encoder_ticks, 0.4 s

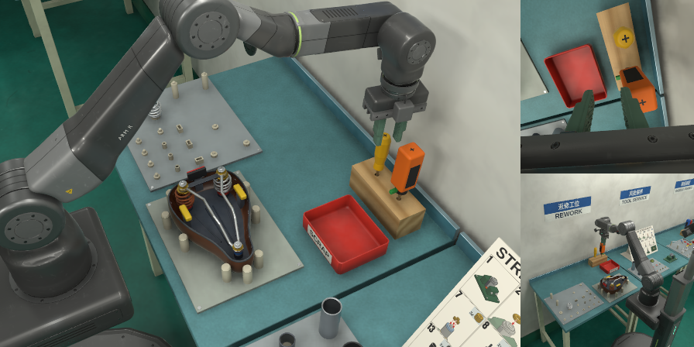R joints 3 58 40 1 82 -81, 747 -102 245, 1 1 -100, 98 -21 0, 32. Torso joints 528. Base. Camera 145 -737 1002, 31 63 -72, 89 -45 -1
2086,2707,2504,2057,2976,1121,32,528,0,0,2048

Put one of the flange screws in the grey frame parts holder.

2030,2572,2764,2055,2849,1427,28,528,0,0,2048
